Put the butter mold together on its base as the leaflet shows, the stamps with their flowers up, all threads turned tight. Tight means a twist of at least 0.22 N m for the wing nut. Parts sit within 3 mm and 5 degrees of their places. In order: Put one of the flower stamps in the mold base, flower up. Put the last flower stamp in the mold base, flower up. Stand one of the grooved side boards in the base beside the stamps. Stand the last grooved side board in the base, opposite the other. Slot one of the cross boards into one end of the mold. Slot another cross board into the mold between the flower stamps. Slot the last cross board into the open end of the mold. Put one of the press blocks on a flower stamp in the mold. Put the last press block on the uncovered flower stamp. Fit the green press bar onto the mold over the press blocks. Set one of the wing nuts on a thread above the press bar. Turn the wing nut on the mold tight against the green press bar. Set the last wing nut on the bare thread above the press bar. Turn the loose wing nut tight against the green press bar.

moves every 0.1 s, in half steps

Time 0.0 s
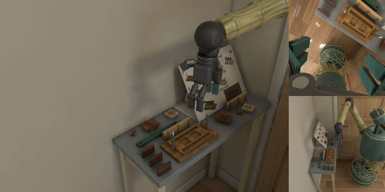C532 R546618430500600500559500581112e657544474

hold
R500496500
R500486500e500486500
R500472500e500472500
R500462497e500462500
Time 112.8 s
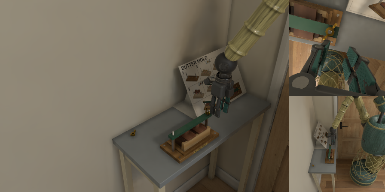C532 R576663477499600501581500558041e635505447

R448502516499488499500
R438502540500488500500
R442502561499488501500e483528554
R453500572500490503500e493526561
R482500564501490501500
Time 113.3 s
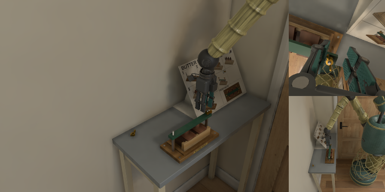C532 R561664491500600501574500567042e629512457

R507500547500488500500
R530498521501488501500
R551500497501488501500
R564500470500488500500
R565500452501488499500
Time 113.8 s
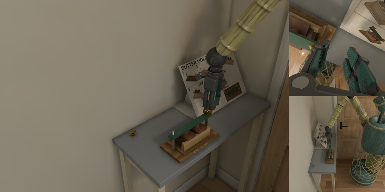C532 R572664491499600501566500575042e636510462

R550498442501488499500
R527498442500488500500
R496500456499488499500
R470502473499488499500
R443502497499488499500
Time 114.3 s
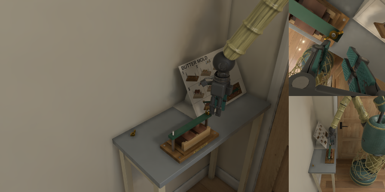C532 R573664480499600501557500582041e638506456

R428502518500488500500
R426500540500488500500
R435500554500488500500
R462500555500490500500
R490500547501490501500
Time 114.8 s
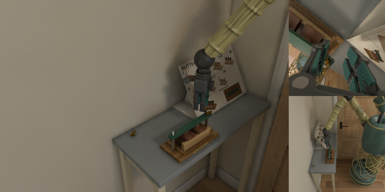C532 R558664492500600501548499588042e631514464

R523500531501488501500
R551500514500488500500
R569500493500488500500
R575500473500488500500
R565498458500488500500
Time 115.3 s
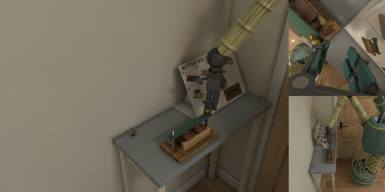C532 R573664491499600501537500593042e640510468

R542498452500488500500
R509500458501488499500
R479502465501488499500
R448500484499488499500e476516510
R431500504499488499500e472526525
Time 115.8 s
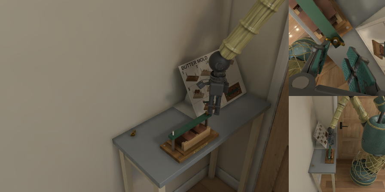C532 R571664483499600501528499596041e639509464

R449502511
R479502504
hold
R501496499
hold
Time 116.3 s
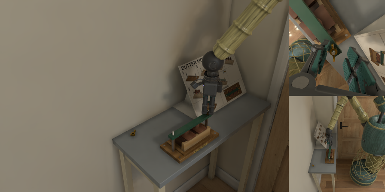C532 R565664484500600501525499597042e636511466

hold
R500500500
R501500501
hold
hold
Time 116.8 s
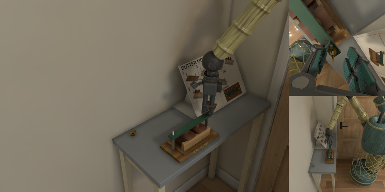C532 R564664485500600501525499597042e636511466

hold
hold
R499510490
R494518483500500500465
R496514487
hold
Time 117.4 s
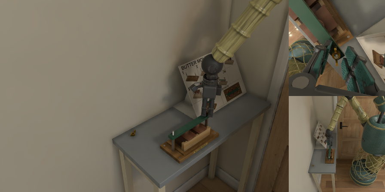C532 R564667482500600501525499597023e634512465

hold
hold
hold
R500498500500506500500
R500498500500536500500
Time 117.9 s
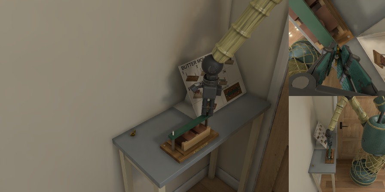C532 R564667482499600501526499596013e634512465

R500498500500568500500
R500498500501582501500
R500498500501582501500
R500498500501564501500
R500498500501544501500
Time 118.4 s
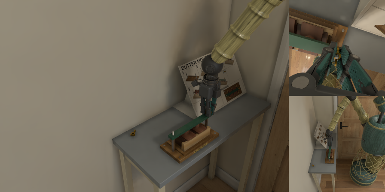C532 R564667482500600501580500560013e627511452

R500498500501536501500
R500498500500534500500
R499498501500534500500
R499498501500534500500
R499498501501536501500
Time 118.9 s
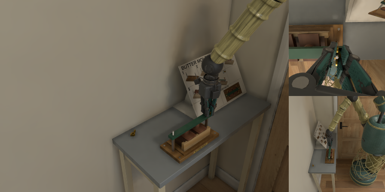C532 R564667482500600500595500532012e624512445

R499498501501534501500
R499498501501528501500
R499498501501520501500
R500500500500498500500
hold
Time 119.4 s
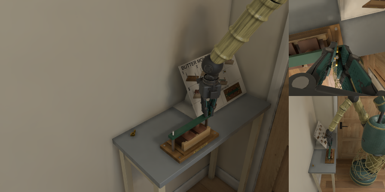C532 R564667482500600500599500517012e622512442

hold
hold
hold
R500500500500498500522
hold
hold
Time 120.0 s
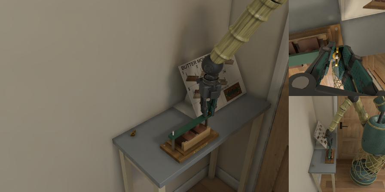C532 R564667482500600500598500518031e622512443

R500500500500500500500
hold
R500490500
R499476499
R484458499500504500500
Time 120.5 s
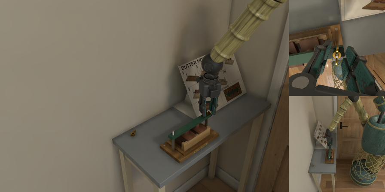C532 R564665482499600500598500518034e624511442

R465446499500508500500
R435454497501516501500
R408472498501522501500e467520484
R394492498501524501500e456534510
R393506500501526501500e450542518
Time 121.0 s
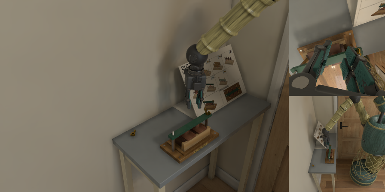C532 R547655482499600501600501505034e619513437

R394516498503526503500e449548528
R393520497501526504500e452552540
R393526497501526504500e449558537
R394530501501526504500e445564530
R397534498501524504500e445568532
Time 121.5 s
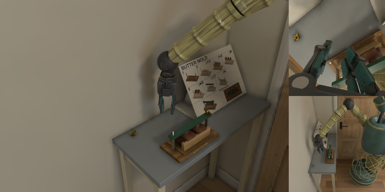C532 R515661482498600503597502478034e604529445

R397538498501524504500e445574532
R400542498501524504500e445580530
R402546498501524504500e448586530
R407548500501522504500e448590521
R414552498501520504500e453592521
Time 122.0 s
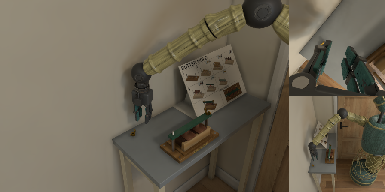C532 R488672481498600504590504456034e589552453

R434550499501516504500e462582518
R455546500501512504500e470564507
R475536500
R490526499501502501500
R497514500
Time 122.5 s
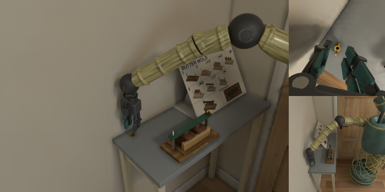C532 R477683481497600505585506448034e581568454

hold
hold
hold
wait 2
R501498499
R503498497
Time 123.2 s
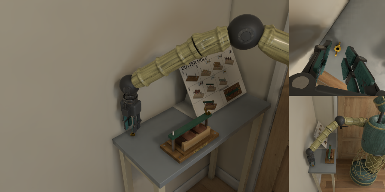C532 R477683481496600506585506448034e581568454

hold
hold
hold
R500508500
R500516503
R500528503
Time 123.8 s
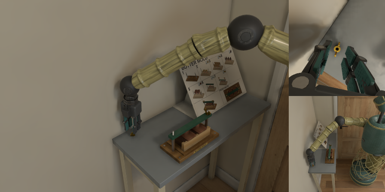C532 R477685481496600506585506448034e581569454

R500536503499500501500
R500534500
R500528500
R500518500
R500510500500500500473
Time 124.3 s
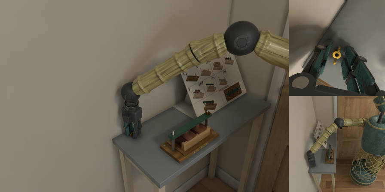C532 R477693482496600505585506448034e579574455

hold
hold
hold
hold
R501490499
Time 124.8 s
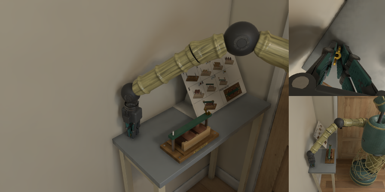C532 R477694482496600505585506448013e579574456

R503474497
R510450493500494500500
R521434484501484499500
R537428475500472497500e535424501
R550428465500464497500e544416507
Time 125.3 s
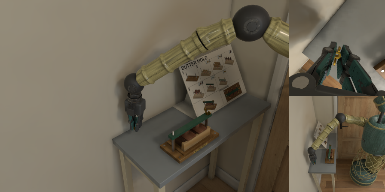C532 R483679477496600505592506462013e584561454

R557434460499458496500
R558442456499454496500
R559448455499454496500
R564454453499454496500
R564458453499452496500
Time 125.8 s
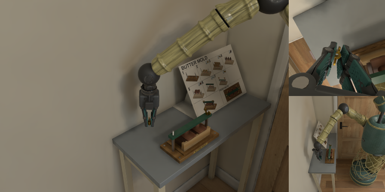C532 R499664465496600503600504504013e598539455

R565462452499450496500e551446517
R565466452499450496500e552452521
R565470452499450496500e551458520
R562478455499452496500e545466520
R558486456500456497500e540472520
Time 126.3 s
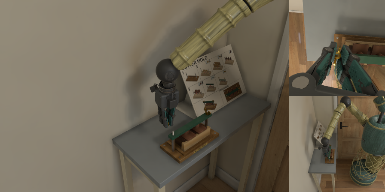C532 R517656452497600502588502548013e612526459

R547502465499464499500e525484517
R533514476499474499500e513496513
R517520486499486499500e500506508
R504518496
R500512500
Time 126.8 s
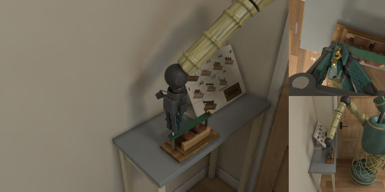C532 R523659448497600501579502562013e615524461

hold
hold
hold
R500500500499498499500
R500504503496498501500
R497508506
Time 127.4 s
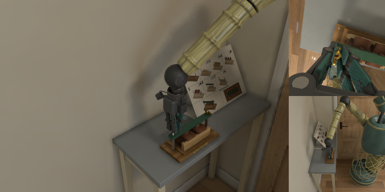C532 R522660448497600500578503562013e615525463

R496510504
R496508501
R499508499500498500500
R501508499
R503510500
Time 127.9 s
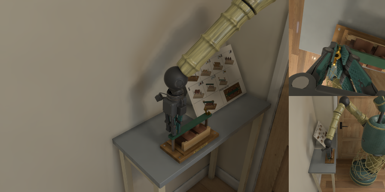C532 R522663449497600499578503563013e614527464

R500510500
R500510500
R500510500
R500510500
R501508499500516500500
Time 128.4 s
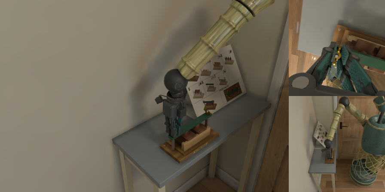C532 R522665449497600499578503563013e613528464

R501506499500546500500
R501506499500570500500e489484443
R501506499500580500500
R500506500500566500500
R500506500500534500500
